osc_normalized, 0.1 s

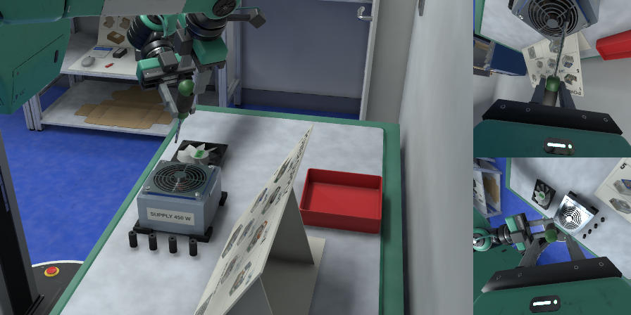R 548 -152 351, -31 36 -88, 57 -67 -48, 55. L 510 -108 254, 55 -65 -53, 76 65 0, 27. Base. Camera 859 -1146 795, -19 84 -52, 98 22 0

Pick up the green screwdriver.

[-0.012, 0.013, -0.031, 0.000, 0.000, 0.000, 0.00, 0.000, 0.000, 0.000, 0.000, 0.000, 0.000, 1.00, 0.000, 0.000, 0.000]
